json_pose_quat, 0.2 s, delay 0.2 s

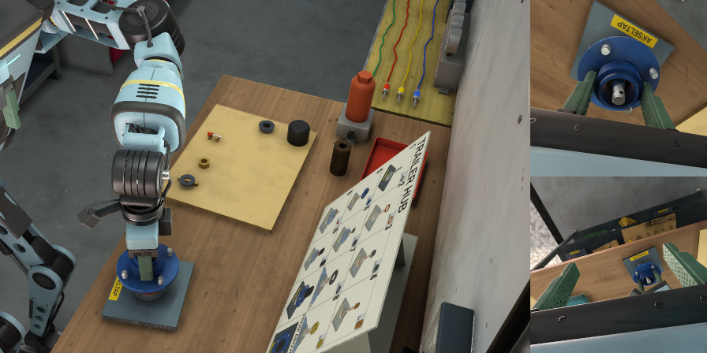R 286 -156 330, 0 0 -100, 0 100 0, 110. L 506 -95 100, 0 0 -100, -45 89 0, 56. Base. Camera 889 -693 992, -21 68 -70, 93 36 7
{"right": {"position": [0.286, -0.156, 0.330], "rotation": [0.001, 0.000, -1.000, 0.000], "gripper": 0.110}, "left": {"position": [0.506, -0.095, 0.100], "rotation": [0.001, -0.230, 0.973, 0.002], "gripper": 0.056}, "base": [0.000, 0.000, 0.000]}

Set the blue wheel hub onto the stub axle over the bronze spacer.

{"right": {"position": [0.285, -0.156, 0.331], "rotation": [0.000, 0.000, -1.000, 0.000]}, "left": {"position": [0.506, -0.095, 0.087], "rotation": [0.002, -0.231, 0.973, 0.001], "gripper": 0.044}}
